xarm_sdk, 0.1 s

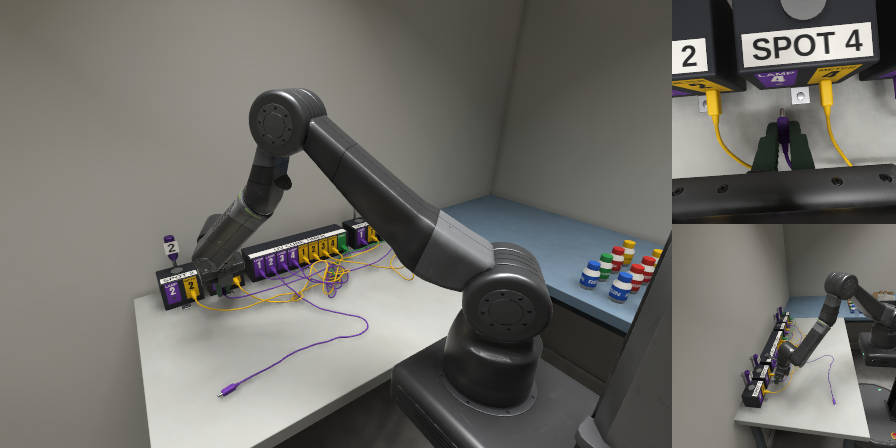R 657 315 43, 36 0 -93, 0 -100 0, 11. Base. Camera -173 452 585, 78 -48 -40, -53 -85 -2
arm.set_servo_cartesian([656.9, 314.9, 43.0, 179.7, -21.3, 0.3])
arm.set_gripper_position(83)
base.move(0.0, 0.0, 0.0)

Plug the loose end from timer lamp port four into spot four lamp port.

arm.set_servo_cartesian([659.1, 315.4, 39.9, 180.0, -21.6, 0.2])
arm.set_gripper_position(0)
base.move(-0.1, 0.0, 0.0)
